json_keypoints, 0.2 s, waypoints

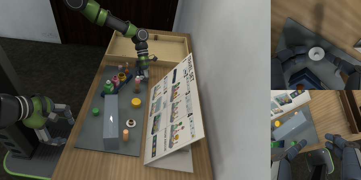R 420 -276 205, 41 12 -90, -21 -95 -22, 45, tips 0 -32 145, 12 31 147, -12 31 147. L 625 227 11, 2 -4 -100, 45 -89 4, 41, tips 0 29 130, 12 -28 131, -12 -28 131. Base. Camera 653 -553 713, -5 69 -72, 99 13 5
{"right": {"points": [370.3, -289.6, 313.7, 426.3, -244.5, 212.3, 412.8, -306.8, 198.1], "thumb": [0.0, -31.8, 145.3], "index": [11.5, 30.6, 146.6], "middle": [-11.5, 30.6, 146.6]}, "left": {"points": [623.4, 231.9, 131.1, 638.8, 200.0, 12.5, 611.7, 254.1, 9.9], "thumb": [0.0, 29.3, 129.9], "index": [11.5, -28.4, 130.6], "middle": [-11.5, -28.4, 130.8]}, "base": [0.0, 0.0, 0.000]}

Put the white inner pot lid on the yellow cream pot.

{"right": {"points": [370.4, -289.7, 313.7, 426.4, -244.3, 212.3, 412.8, -306.8, 198.0], "thumb": [0.0, -31.2, 145.4], "index": [11.5, 29.9, 146.5]}, "left": {"points": [623.5, 231.9, 130.9, 636.7, 204.4, 12.1, 614.0, 249.5, 9.9], "thumb": [0.0, 23.3, 129.9], "index": [11.5, -23.4, 130.6], "middle": [-11.5, -23.5, 130.8]}}
